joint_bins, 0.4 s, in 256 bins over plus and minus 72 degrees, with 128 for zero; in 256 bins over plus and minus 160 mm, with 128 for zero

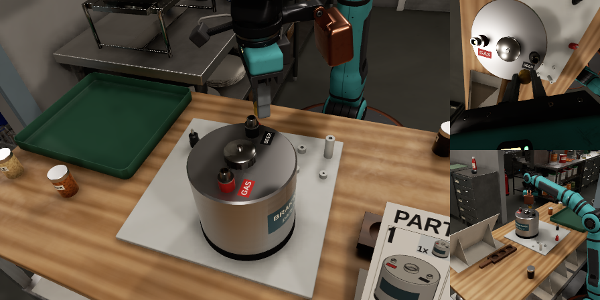R joints -4 7 73 0 100 -130, 711 44 289, 0 1 -100, -73 -69 -1, 24. Base. Camera 1112 295 652, -54 -47 -70, -57 82 -11

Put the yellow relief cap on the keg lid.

130 133 125 128 126 93 0 128 128 128
